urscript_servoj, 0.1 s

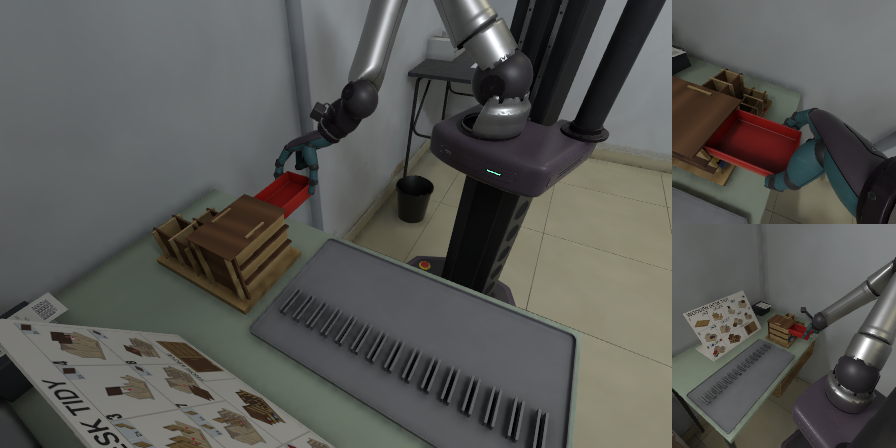R joints 76 42 55 129 50 -40 -22, 462 -219 128, 41 15 -90, 34 -94 0, 76, tips 15 2 125, 23 93 126, 6 93 125, -10 43 56, -22 42 51. Torso joints 681. Base. Camera 767 361 558, -44 -61 -66, -79 61 -5
servoj([1.3295, 0.7345, 0.9546, 2.2446, 0.8799, -0.7029, -0.3919])
rq_move(52)
set_thumb([0.015, 0.002, 0.125])
set_index([0.023, 0.093, 0.126])
set_middle([0.006, 0.093, 0.125])
set_ring([-0.010, 0.043, 0.056])
set_little([-0.022, 0.042, 0.051])
set_torso([0.681])
set_base([0.000, 0.000, 0.0000])

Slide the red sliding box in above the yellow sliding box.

servoj([1.3104, 0.7422, 0.9517, 2.2334, 0.8894, -0.7108, -0.3940])
rq_move(91)
set_thumb([0.016, 0.029, 0.124])
set_index([0.022, 0.079, 0.127])
set_middle([0.006, 0.079, 0.124])
set_little([-0.021, 0.042, 0.051])
set_base([0.000, 0.000, 0.0001])
